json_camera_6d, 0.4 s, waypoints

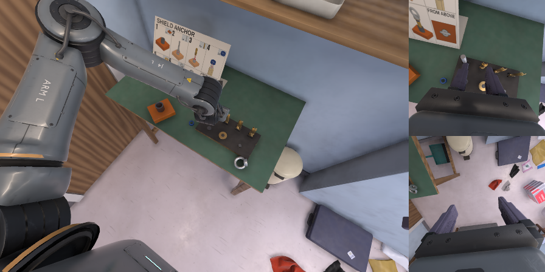R 524 230 376, 0 39 92, 85 49 -21, 94. L 65 -114 696, 26 -20 94, 89 43 -16, 40. Base. Head 33 66. Camera 770, 0 -41 -91
{"right": {"position": [0.524, 0.230, 0.376], "rotation": [0.533, -0.777, 0.335, 0.846, 0.492, -0.207], "gripper": 0.094}, "left": {"position": [0.065, -0.114, 0.696], "rotation": [0.376, -0.879, -0.293, 0.889, 0.432, -0.156], "gripper": 0.040}, "base": [0.000, 0.000, 0.000], "head": [0.576, 1.149]}

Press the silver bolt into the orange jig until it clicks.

{"right": {"position": [0.524, 0.230, 0.376], "rotation": [0.534, -0.777, 0.335, 0.846, 0.492, -0.207], "gripper": 0.094}, "left": {"position": [0.037, -0.126, 0.740], "rotation": [0.223, -0.889, -0.401, 0.946, 0.296, -0.131], "gripper": 0.040}, "base": [0.000, 0.000, 0.000], "head": [0.576, 1.149]}
